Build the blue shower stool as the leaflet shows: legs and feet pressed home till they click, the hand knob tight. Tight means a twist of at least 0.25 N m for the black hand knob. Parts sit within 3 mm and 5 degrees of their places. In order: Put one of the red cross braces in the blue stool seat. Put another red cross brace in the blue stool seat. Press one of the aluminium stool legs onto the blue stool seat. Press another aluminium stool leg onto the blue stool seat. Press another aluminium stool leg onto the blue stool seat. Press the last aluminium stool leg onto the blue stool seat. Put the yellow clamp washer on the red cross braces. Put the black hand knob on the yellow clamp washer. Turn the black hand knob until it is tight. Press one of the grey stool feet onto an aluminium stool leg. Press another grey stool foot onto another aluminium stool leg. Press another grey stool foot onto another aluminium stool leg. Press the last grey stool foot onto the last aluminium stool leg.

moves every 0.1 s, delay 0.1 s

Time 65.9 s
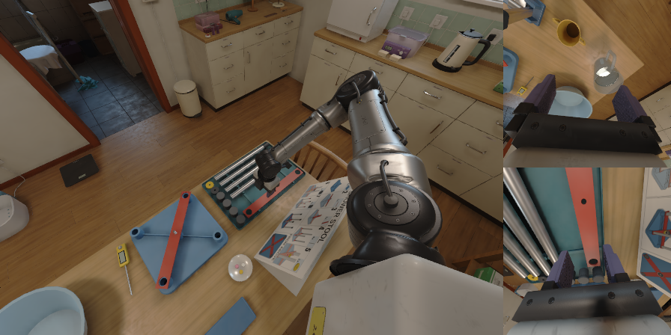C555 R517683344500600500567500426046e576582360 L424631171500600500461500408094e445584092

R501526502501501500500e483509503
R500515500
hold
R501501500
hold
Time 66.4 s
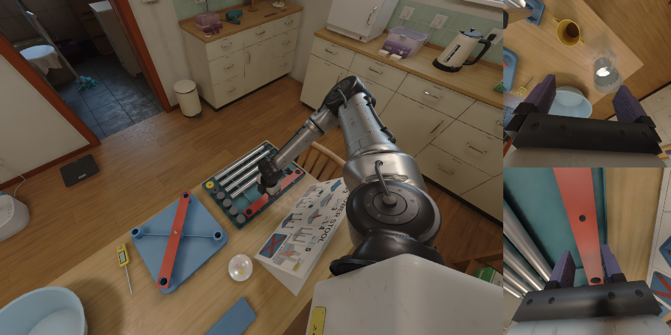C555 R519694345500600500565500424044e570586361 L424631171500600500461500408094e445584092

hold
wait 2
R501507500
R501513500
R501515500
R501513500
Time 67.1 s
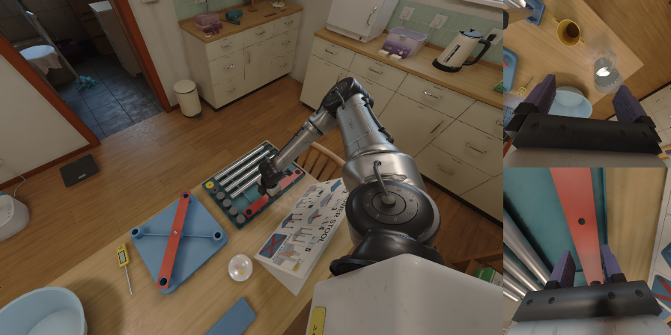C555 R520697345500600500565500424044e569587361 L424631171500600500461500408094e445584092

R500511500
R500509500
R500505500
R500502500
hold
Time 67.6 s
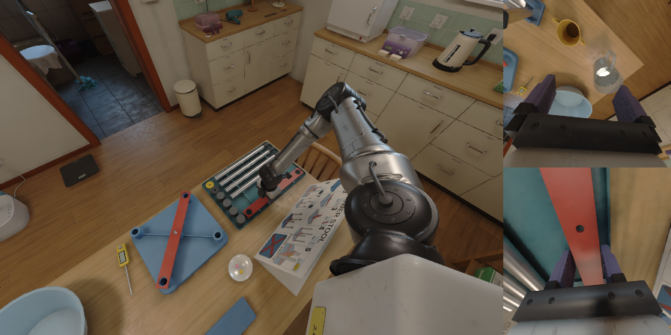C555 R520702345500600500565500424044e566590361 L424631171500600500461500408094e445584092

R500500500500500500484
hold
hold
hold
hold
hold
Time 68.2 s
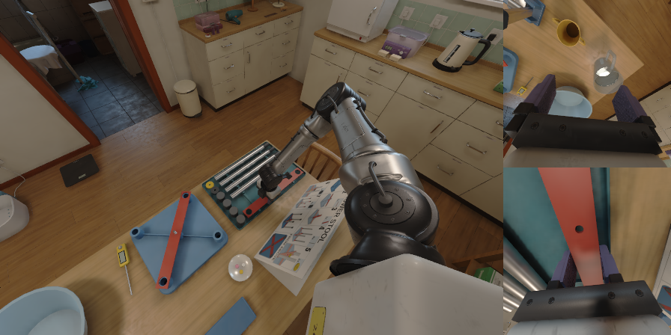C555 R520702345500600500565500424039e566590361 L424631171500600500461500408094e445584092

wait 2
R500484501
R500468501
R500457500
R499454499
R495451498499501500500
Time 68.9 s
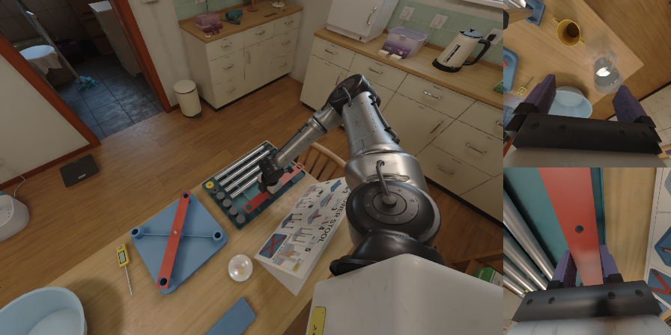C555 R520686346500600500565500424039e576583360 L424631171500600500461500408094e445584092

R490453496499502500500
R478460491500505500500
R467469485500507500500
R456481481500509500500
R452491479500510499500
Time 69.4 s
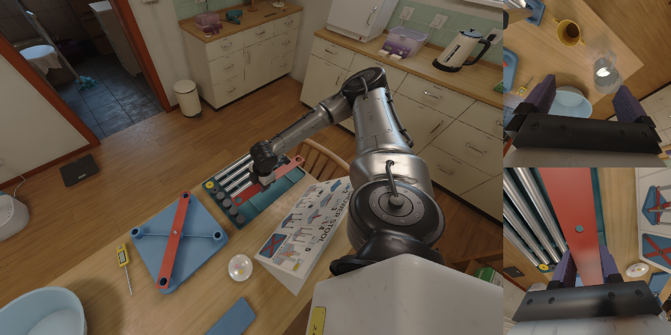C555 R507668340500600500557500418039e574580361 L424631171500600500461500408094e445584092

R450497478500510500500e445509508
R450499478500510500500e444508505
R449499478500510500500
R450500478500511500500
R450500478500511501500
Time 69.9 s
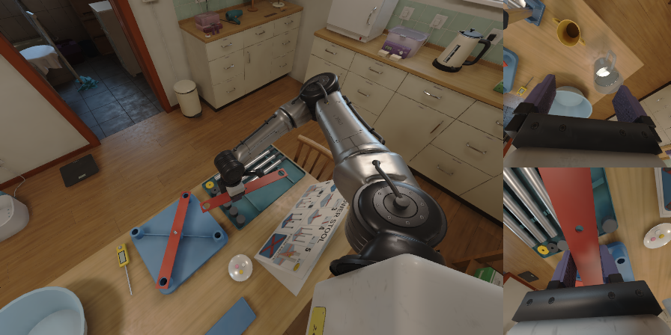C555 R483667330500600500543500410039e551585363 L424631171500600500461500408094e445584092

R450500478500510501500
R450500478500510500500
R450500478500510500500
R451500478500511500500e452506483
R451500479500511500500e452505480
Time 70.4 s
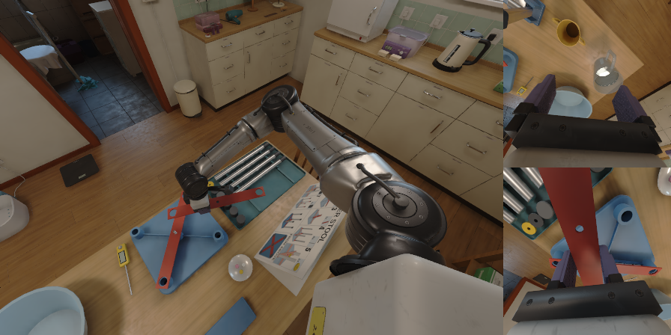C555 R457667318500600500524500403039e524591358 L424631171500600500461500408094e445584092

R450499479500510500500e453504477
R450499478500510501500
R452499479500510501500
R457500481500509500500
R466500485501507500500
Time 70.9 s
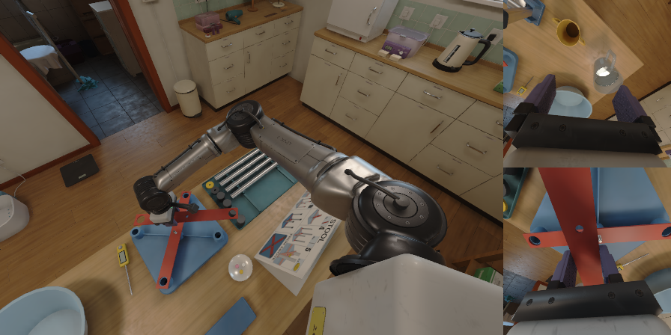C555 R431667307500600499505499400039e501594346 L424631171500600500461500408094e445584092

R473500488501506501500
R480504491500505500500
R484508493500503500500
R490511496500502500500
R496511499
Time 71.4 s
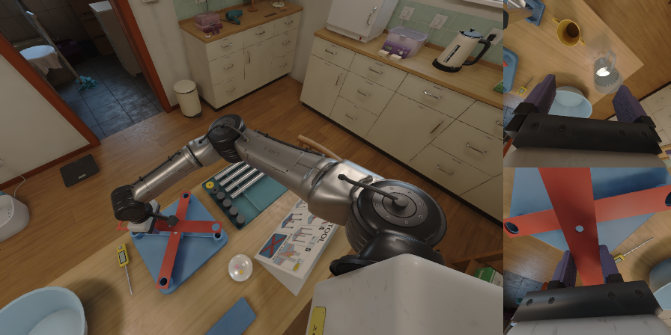C555 R419670302500600500497500400039e489597336 L424631171500600500461500408094e445584092

R500508500
hold
hold
hold
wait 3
R499511501
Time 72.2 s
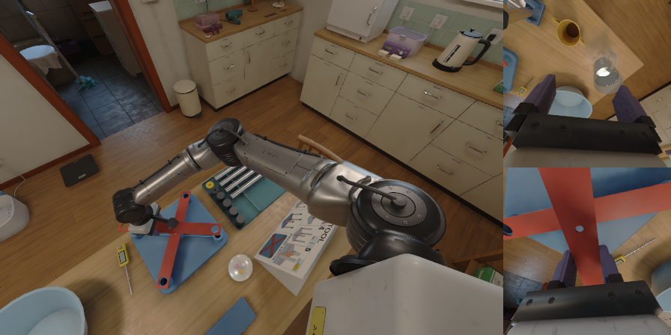C555 R418672302500600500496500400039e488599334 L424631171500600500461500408094e445584092

R499522501
R500525499
R500520499e498508494
R500516500e498505495
R500513501
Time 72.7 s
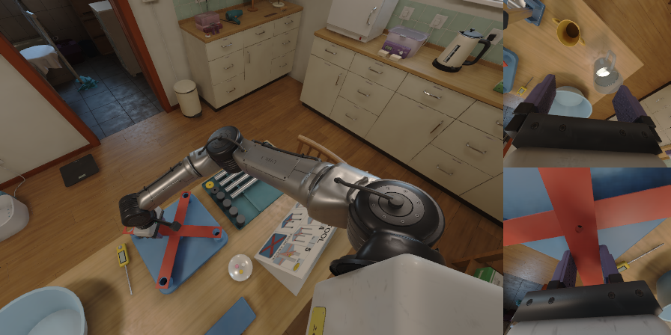C555 R418681302500600500496500400039e487603331 L424631171500600500461500408094e445584092

R500513501
R500513500
R500508500
hold
hold
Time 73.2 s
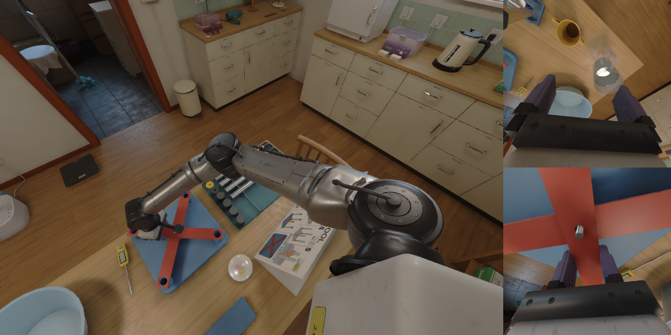C555 R418688302500600500496500400039e487607329 L424631171500600500461500408094e445584092

R500500500500500500511
hold
hold
hold
hold
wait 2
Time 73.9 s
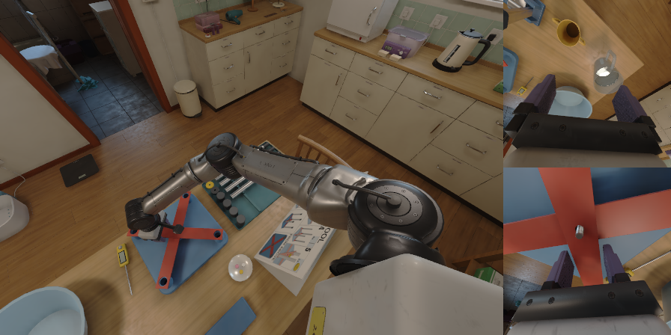C555 R418688302500600500496500400050e487607329 L424631171500600500461500408094e445584092

hold
R500483501
R503468504500499500500
R511465517500496500500
R523474530500493500500
R531486540500491500500e531484533
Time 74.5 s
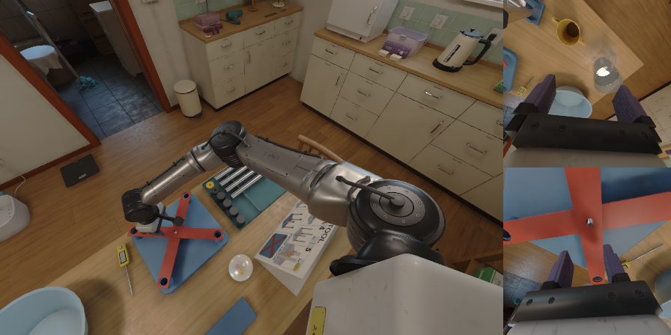C555 R423675308500600500501500400050e493600338 L424631171500600500461500408094e445584092

R534496543500490500500e535488531
R534501545500490499500e536492527
R535502545500490499500e536494524
R535502545500490500500e537494522
R535502544500490500500e538493520
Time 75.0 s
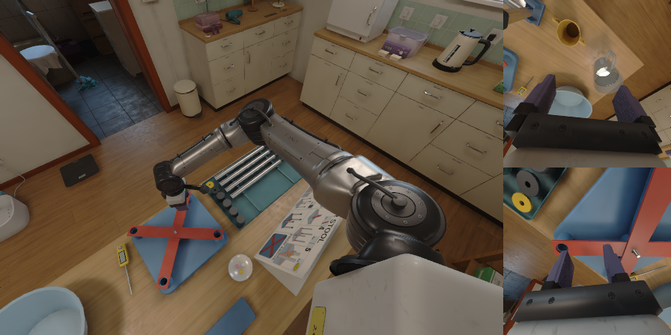C555 R439675329500600500518500402050e508595350 L424631171500600500461500408094e445584092

R535502545500490500500e536494517
R534501545500490500500e537492515
R534501545500490500500
R535501545500490499500
R535501545500490499500
